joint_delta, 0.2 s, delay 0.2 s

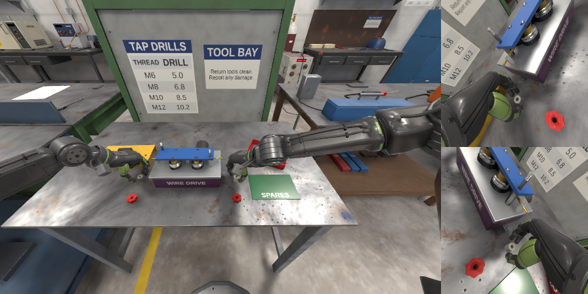R joints 114 33 -126 114 63 -37 63, 471 -61 869, 0 0 -100, 82 58 0, 29, tips 15 24 124, 23 69 125, 6 68 125, -10 40 67, -22 39 59. L joints 83 76 -88 109 88 -49 -3, 471 312 870, 0 0 -100, -83 56 -1, 29, tips 15 -24 124, 24 -68 125, 6 -68 125, -10 -40 66, -21 -39 60. Torso joints 340. Base. Head 0 40. Camera 107 1 1318, 76 0 -64, 0 -100 0

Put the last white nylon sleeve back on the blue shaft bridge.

R489500501499483500509490t499505500i500494500m500492500r500500500l500500500 L492499497499495510500489t500496500i500507500m500507500r500500500l500499499 B500500500
